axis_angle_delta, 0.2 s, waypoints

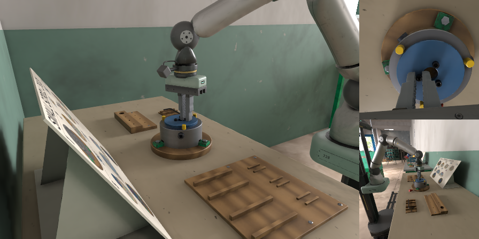R 540 -233 100, 0 0 -100, 42 -91 0, 9. Camera 905 367 348, -47 -82 -35, -86 50 -2

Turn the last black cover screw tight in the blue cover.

position: 0.1 0.1 0.0; rotation: -0.01 -0.02 -1.00 28.5; gripper: 0.0
